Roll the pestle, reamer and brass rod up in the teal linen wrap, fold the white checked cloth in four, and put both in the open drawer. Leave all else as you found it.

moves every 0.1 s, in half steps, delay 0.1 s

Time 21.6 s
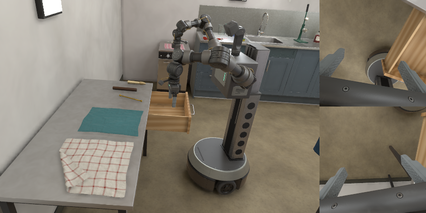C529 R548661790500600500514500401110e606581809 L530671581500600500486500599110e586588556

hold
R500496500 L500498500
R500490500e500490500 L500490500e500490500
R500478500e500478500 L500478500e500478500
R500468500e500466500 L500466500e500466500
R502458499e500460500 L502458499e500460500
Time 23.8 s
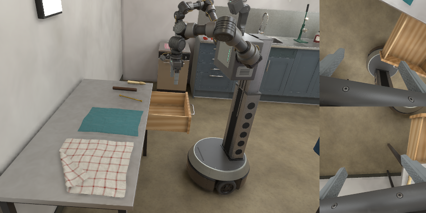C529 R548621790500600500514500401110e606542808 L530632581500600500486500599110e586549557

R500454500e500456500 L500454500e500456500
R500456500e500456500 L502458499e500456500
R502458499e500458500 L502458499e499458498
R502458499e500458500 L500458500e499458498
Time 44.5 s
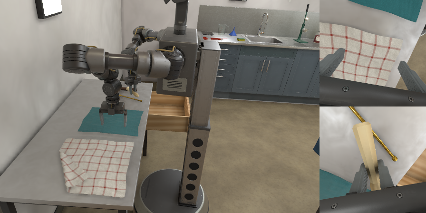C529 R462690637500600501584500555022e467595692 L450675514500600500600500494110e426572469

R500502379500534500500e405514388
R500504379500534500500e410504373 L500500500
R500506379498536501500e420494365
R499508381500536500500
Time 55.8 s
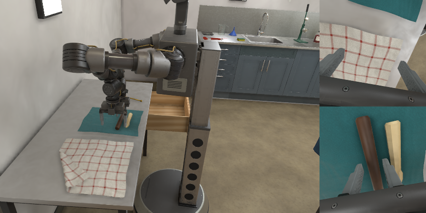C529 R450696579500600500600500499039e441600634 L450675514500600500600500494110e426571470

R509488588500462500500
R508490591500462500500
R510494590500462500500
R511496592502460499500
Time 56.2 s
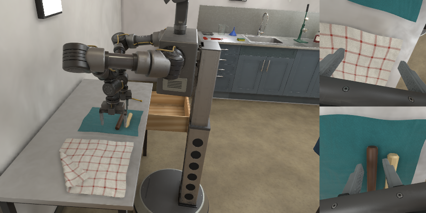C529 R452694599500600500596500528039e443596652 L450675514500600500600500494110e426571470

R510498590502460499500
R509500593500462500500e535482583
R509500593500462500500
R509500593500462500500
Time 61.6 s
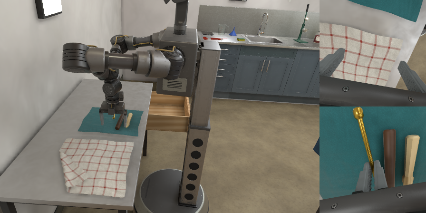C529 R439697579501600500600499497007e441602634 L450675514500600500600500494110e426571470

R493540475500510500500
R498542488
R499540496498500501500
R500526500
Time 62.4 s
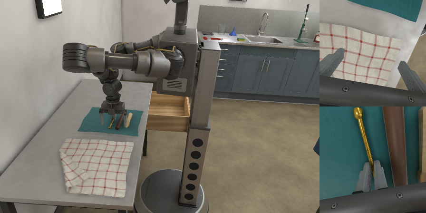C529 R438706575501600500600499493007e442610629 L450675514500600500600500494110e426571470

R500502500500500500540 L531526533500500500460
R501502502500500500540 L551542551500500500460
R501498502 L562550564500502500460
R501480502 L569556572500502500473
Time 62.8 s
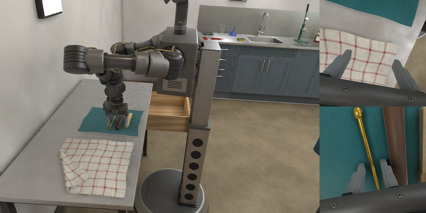C529 R438707575501600500600499493045e442610629 L456681521500600500600500494069e422581486

R503460503 L569558572
R514446508e490458512 L571558570e512574630
R527446516e488446515 L567554567e520566618
R552456530e493448526 L558546558502502499500e525556595
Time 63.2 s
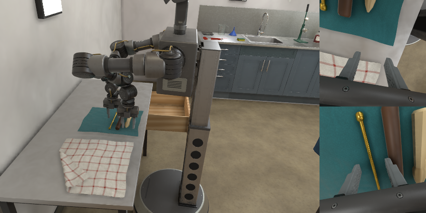C529 R439699576500600500600500493049e441602632 L470692536500600500600500493050e424595512

R574470545e498470541 L542534544
R589486555e505494547 L524518523
R589494557
R591500556
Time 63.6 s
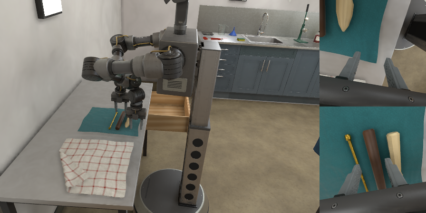C529 R454693585500600500600500493049e441599640 L477698543500600500600500493050e427601522

R590504554e506502521
R588512553e502500512 L500500500
R583520550
R569522543
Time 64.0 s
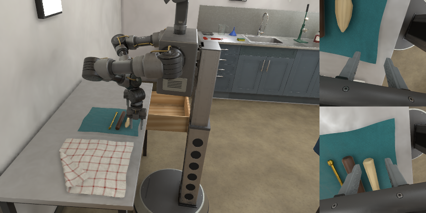C529 R473696598500600500600500493049e442601644 L477698543500600500600500493050e427601521

R552520530
R527512516
R510504505
hold
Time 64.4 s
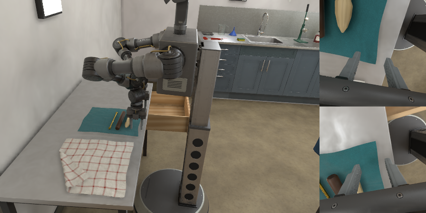C529 R480698602500600500600500493049e444606645 L477698543500600500600500493050e427601521

hold
hold
R498516501500500500495 L500514500500500500495
R498530501 L500530500e506540481
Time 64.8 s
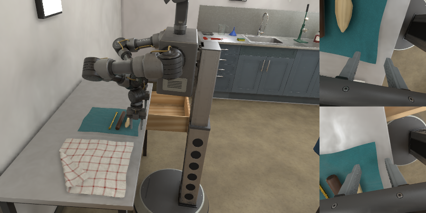C529 R480698602501600500600499493049e444606646 L477698543500600500600500493050e427602521

R500538500 L502538499e506556470
R500536500500500500495 L499536498500500500495e509552471
R500530500 L499530498
R500522500501500502495 L500524500500500500495
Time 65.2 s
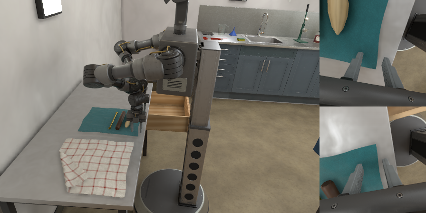C529 R480706602501600500600499493039e446612648 L477706543500600500600500493040e428611516

R500512500 L501512502
R496506500500500500495 L496506501500500500495
R494504500 L494506502
R494504500499500498495 L494506500499500498495
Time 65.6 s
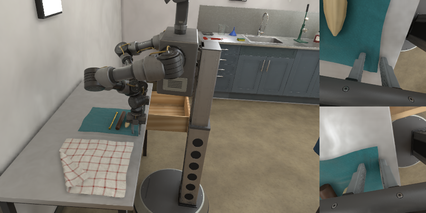C529 R479707602500600500600500493029e447613648 L477707543499600500600501492029e428612516

R494506500 L494506500
R494506502499500498495 L494506500499500498495
R492506501 L494506500
R494506502500500500495 L494506500500500500495
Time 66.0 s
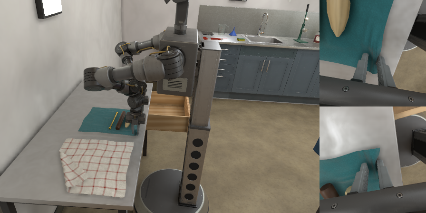C529 R478707602500600500600500493018e447613649 L476707543500600500600500492019e428611515

R492506503 L492506501
R494504502501500497496 L492506501499500498496
R492504501 L492506501
R494506500500502500497 L492506501500498500497
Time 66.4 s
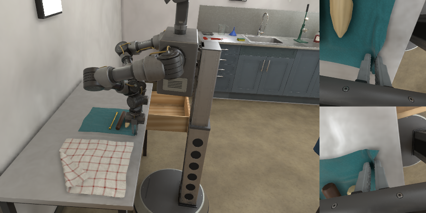C529 R477707602500600500600500493009e447612649 L475707544500600500600500492010e428611514

R494506502500502500500
R494506502 L493506498500500500497
R492506503 L491506499
R492506501500500500497 L491506499
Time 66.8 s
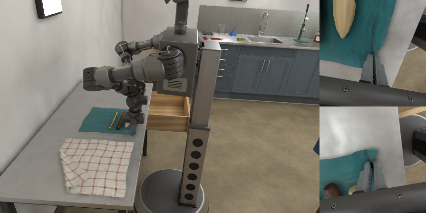C529 R476707602500600500600500492007e447612650 L474707543500600500600500492002e428611513

L494506500
R496506501
L497506499500500500505
hold
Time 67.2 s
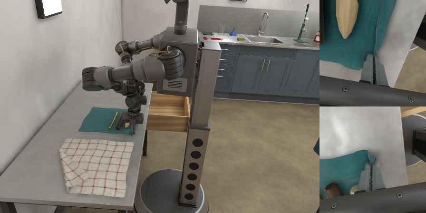C529 R476707602500600500600500492002e447612650 L473707544500600500600500492002e427610513

hold
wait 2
R492484503 L489484500499500498490
R484462504501500497500 L477462502
R467442504499500492500e486432514 L463442503499500492500
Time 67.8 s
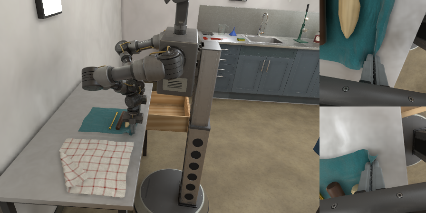C529 R474703602501600500600499492002e446609650 L470703544501600500600499492002e426607512

R456438501498500484500 L450438504498498484500
R437448504498500477500 L436450505498500477500
R426468506498500473500 L426468506498500473500
R417486507498500473500 L417486507498500473500e493470447
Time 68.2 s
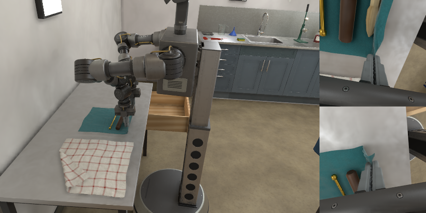C529 R461694603517599499598483493002e445596656 L457694545516599499598484493002e422595500

R415498506497500474500 L413498507499500475500e497480474
R421506506498500477500 L419508506498500477500
R429512505499500479500 L427512506499500479500
R440514505499500481500 L440514505499500481500
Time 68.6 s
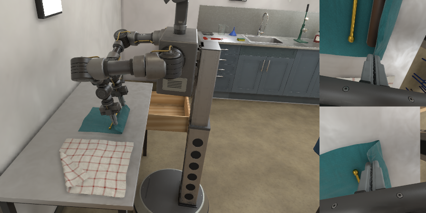C529 R447694604531595498595469493002e444594653 L443695546530595498595470493002e422593497

R446516505498500484500 L448516504498500484500
R455516504499500485500 L455516504499500485500
R462516506500500487500 L461516504500500487500
R475510503499500492500 L477510502499500492500
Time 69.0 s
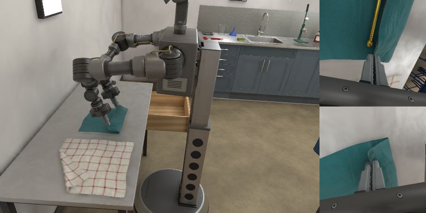C529 R437698605541591497591459493002e442597644 L433698547541591497591459493002e423596502

hold
L500500500
hold
hold
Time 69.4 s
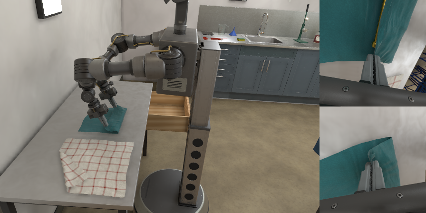C529 R436698605543590497590457494002e441598643 L433698547542591497590458493002e423596504

R500502500500500500540 L500502500500500500540
R500504500500500500540 L500504500500500500540
R500502500500500500540 L500502500500500500540
R496498500500500500539 L496498500500500500538
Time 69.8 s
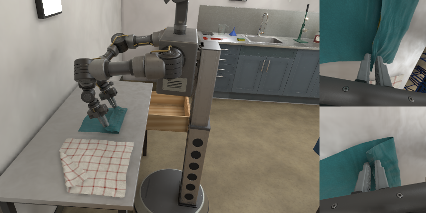C529 R436699605543590497590457494024e441598643 L432699547542591497590458493026e423597504

R477488502 L477488502
R455480504501500502500 L455480504
R433478503501500508500 L434480505500500506500
R419486506502500516500 L421486506501500515500
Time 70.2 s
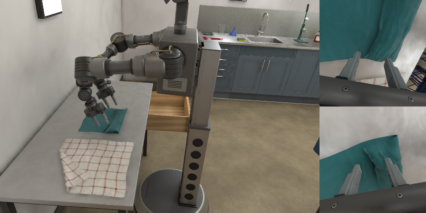C529 R428695606541591497591459493049e440595639 L424696547541591497591459493049e423594507

R410496506503500526500 L413496507502500527500
R405506508502500535500e497486491 L409506508503500537500e496482508
R403512508505500541500 L407512509503500542500
R403516508505500541500 L409514508503500542500
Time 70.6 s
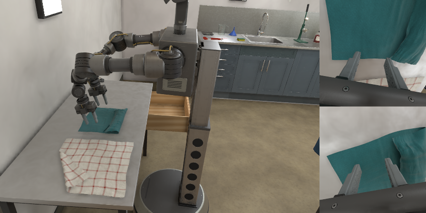C529 R410696607521598499598479493049e440593636 L407696548520598498598480493049e423591509

R417514505502500535500 L420514508502500535500e502514495
R434512505502500529500 L436512505502500529500e502518493
R463506503501500519500 L465506502502500516500
R485502501 L487500500
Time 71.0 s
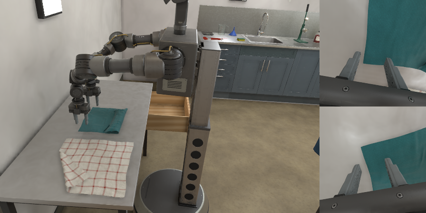C529 R396698608501600500600499493049e440594635 L393698550501600500600499492049e423593509

hold
hold
hold
R502514499500500500495 L502516499500500500495
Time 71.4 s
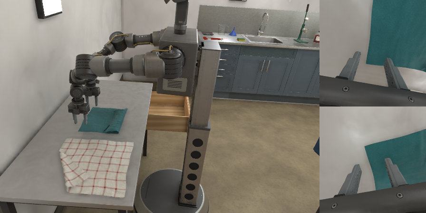C529 R396698608500600500600500493049e440594636 L394698550500600500600500492049e423593508

R502528499 L506530500
R504538499 L506540500500500500495
R500536500e505538490 L502536499
R500532500500500500495 L502530499500500500495
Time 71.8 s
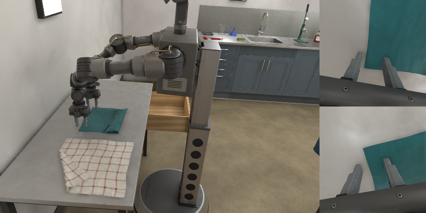C529 R396704608500600500600500493044e440600634 L394705550500600500600500492040e424598510

R503524501 L502524499
R504512499500500500495 L503512501501500502495
R504504499 L506506498
R506504498500500500495 L506506498500500500495
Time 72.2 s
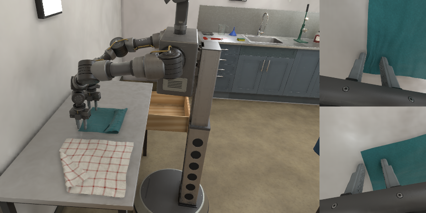C529 R397707608500600500600500493029e441603633 L395707549500600500600500492026e424600510

R506504500 L506506498
R504504500500500500495 L504506499500500500495
R504504500 L506506500
R504504500500500500495 L506506500500500500495
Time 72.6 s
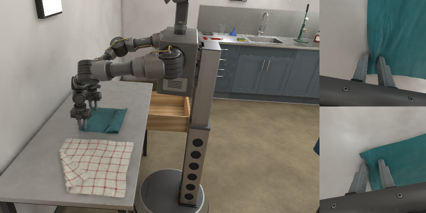C529 R398707608501600500600499493019e441602634 L396707550500600500600500492015e424600509

R506504500 L506506498
R504504500500500500495 L506506498500500500496
R506504500 L506506500
R504504500500500500496 L506506500500500500497
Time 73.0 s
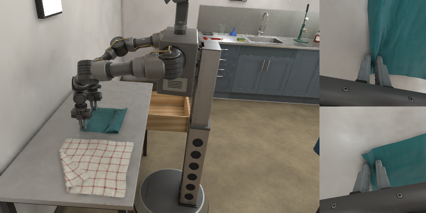C529 R399707608501600500600499493009e441602635 L397707549500600500600500492008e424600508

R506504500 L506506500
R504504500500500500497 L506506500
R506504500 L508506499
R504504500 L508506499500500500497
